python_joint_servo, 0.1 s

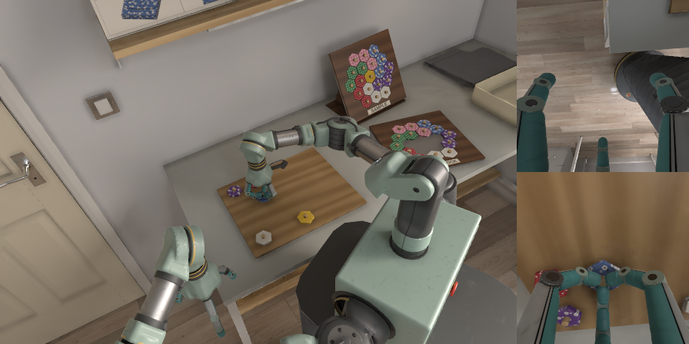R joints 79 30 -77 84 -140 118 77, 562 -174 818, 0 0 -100, -43 90 0, 8, tips 0 -12 132, 10 6 132, -10 6 133. L joints 96 56 -75 127 -122 131 -64, 375 253 958, 0 0 -100, 0 -100 0, 142, tips 0 82 147, 71 -41 147, -71 -41 147. Torso joints 264. Base. Camera -57 435 1781, 51 -50 -70, -78 -61 -14
right.servo_j([1.380, 0.530, -1.348, 1.470, -2.446, 2.063, 1.344])
right.gripper.move(0.008)
right.move_thumb(0.000, -0.012, 0.132)
right.move_index(0.010, 0.006, 0.132)
right.move_middle(-0.010, 0.006, 0.133)
left.servo_j([1.681, 0.972, -1.304, 2.218, -2.131, 2.282, -1.113])
left.gripper.move(0.142)
left.move_thumb(0.000, 0.082, 0.147)
left.move_index(0.071, -0.041, 0.147)
left.move_middle(-0.071, -0.041, 0.147)
torso.move(0.264)
base.move(0.000, 0.000, 0.000)

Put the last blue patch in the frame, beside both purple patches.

right.servo_j([1.383, 0.530, -1.348, 1.471, -2.445, 2.066, 1.343])
right.gripper.move(0.000)
right.move_thumb(0.000, -0.007, 0.130)
right.move_index(0.005, 0.003, 0.128)
right.move_middle(-0.003, 0.002, 0.128)
